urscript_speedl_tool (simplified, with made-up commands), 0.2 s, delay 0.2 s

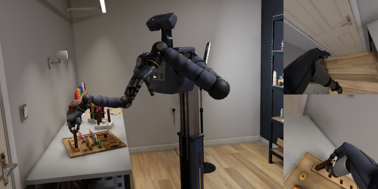R -466 480 1663, 0 100 0, -91 0 -40, 3, tips 15 34 124, 17 59 125, 6 44 67, -10 40 58, -21 40 53. L -14 189 1163, 0 100 0, 84 0 54, 96, tips 15 12 123, 21 -106 124, 4 -106 125, -13 -107 122, -28 -104 102. Base. Camera 625, -1 16 99, 100 6 0

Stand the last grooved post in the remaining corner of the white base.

right: speedl(in_tool([-0.021, -0.017, -0.149, 0.00, 0.00, 0.00]), a=5)
right: rq_move(255)
right: set_thumb([0.000, 0.000, 0.000])
right: set_index([0.000, 0.000, 0.000])
right: set_middle([0.000, 0.003, -0.005])
right: set_ring([-0.002, 0.004, -0.005])
right: set_little([0.000, 0.000, 0.000])
left: speedl(in_tool([0.000, 0.000, 0.000, 0.00, 0.00, 0.00]), a=5)
left: rq_move(0)
left: set_thumb([0.000, 0.000, 0.000])
left: set_index([0.000, 0.000, 0.000])
left: set_middle([0.000, 0.000, 0.000])
left: set_ring([0.000, 0.000, 0.000])
left: set_little([0.000, 0.000, 0.000])
set_base([0.000, 0.000, 0.00])
